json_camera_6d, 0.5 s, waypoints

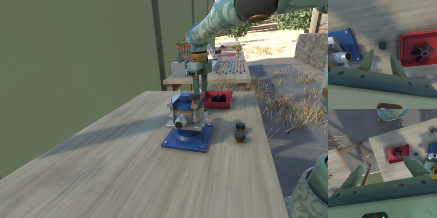R 382 -408 772, 11 93 36, -41 37 -84, 110. L 154 -77 711, 12 93 36, 70 -33 63, 45. Base. Camera 309, -11 -93 -36
{"right": {"position": [0.382, -0.408, 0.772], "rotation": [0.908, 0.057, -0.416, -0.406, 0.371, -0.835], "gripper": 0.110}, "left": {"position": [0.154, -0.077, 0.711], "rotation": [-0.707, -0.177, 0.685, 0.698, -0.332, 0.635], "gripper": 0.045}, "base": [0.000, 0.000, 0.000]}

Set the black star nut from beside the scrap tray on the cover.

{"right": {"position": [0.382, -0.408, 0.772], "rotation": [0.908, 0.057, -0.416, -0.406, 0.371, -0.835], "gripper": 0.110}, "left": {"position": [0.160, -0.023, 0.731], "rotation": [-0.949, -0.006, 0.314, 0.293, -0.379, 0.878], "gripper": 0.045}, "base": [0.000, 0.000, 0.000]}
